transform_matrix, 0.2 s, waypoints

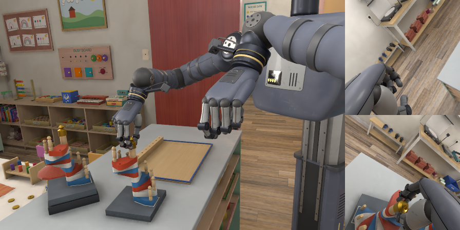R 477 -287 228, 0 0 -100, 89 45 0, 18, tips 14 31 124, 24 64 125, 6 64 125, -10 43 56, -22 42 51. L 452 115 354, 0 0 -100, -98 -18 0, 9, tips 18 -30 106, 18 -64 107, 7 -44 74, -10 -40 66, -22 -39 59. Base. Camera 782 494 541, -49 -83 -26, -85 52 -5
right matrix: -0.454 0.891 0.002 0.477 0.891 0.454 -0.001 -0.287 -0.002 0.001 -1.000 0.228; gripper: 0.018; thumb: 0.014 0.031 0.124; index: 0.024 0.064 0.125; middle: 0.006 0.064 0.125; ring: -0.010 0.043 0.056; little: -0.022 0.042 0.051
left matrix: 0.182 -0.983 0.002 0.452 -0.983 -0.182 -0.005 0.115 0.005 -0.001 -1.000 0.354; gripper: 0.009; thumb: 0.018 -0.030 0.106; index: 0.018 -0.064 0.107; middle: 0.007 -0.044 0.074; ring: -0.010 -0.040 0.066; little: -0.022 -0.039 0.059
base: 0.000 0.000 0.000

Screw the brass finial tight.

right matrix: -0.105 0.994 -0.006 0.477 0.994 0.105 -0.006 -0.287 -0.005 -0.007 -1.000 0.225; gripper: 0.002; thumb: 0.019 0.058 0.112; index: 0.022 0.051 0.121; middle: 0.005 0.052 0.120; ring: -0.010 0.043 0.055; little: -0.021 0.041 0.051
left matrix: 0.182 -0.983 0.001 0.453 -0.983 -0.182 -0.004 0.115 0.004 0.000 -1.000 0.353; thumb: 0.018 -0.029 0.106; little: -0.021 -0.040 0.059
